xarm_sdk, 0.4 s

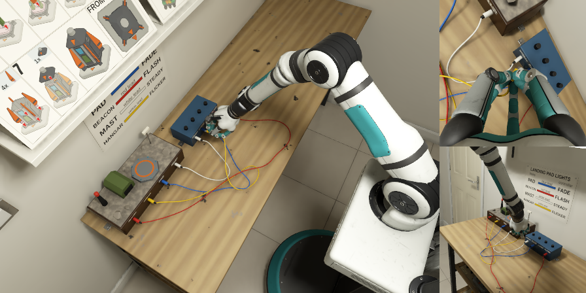R 711 -100 138, 51 22 -83, 12 -97 -19, 7, tips 0 -12 146, 10 -4 146, 7 8 146, -6 11 146, -11 -6 146. Base. Camera 265 502 1190, 31 -44 -84, -85 -52 -4
arm.set_servo_cartesian([710.6, -99.9, 137.7, -167.2, -31.6, 0.2])
arm.set_gripper_position(40)
arm.move_thumb(0.0, -11.7, 146.0)
arm.move_index(10.2, -3.8, 145.8)
arm.move_middle(6.5, 8.4, 145.8)
arm.move_ring(-5.9, 11.3, 146.2)
arm.move_little(-11.4, -6.5, 146.2)
base.move(0.0, 0.0, 0.0)

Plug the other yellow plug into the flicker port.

arm.set_servo_cartesian([736.4, -179.5, 90.0, -167.8, -31.3, -10.8])
arm.set_gripper_position(0)
arm.move_thumb(0.0, -8.4, 143.9)
arm.move_index(5.8, -2.2, 143.2)
arm.move_middle(3.2, 4.5, 143.1)
arm.move_ring(-3.8, 5.0, 143.2)
arm.move_little(-7.0, -1.9, 143.4)
base.move(0.1, 0.0, 0.0)
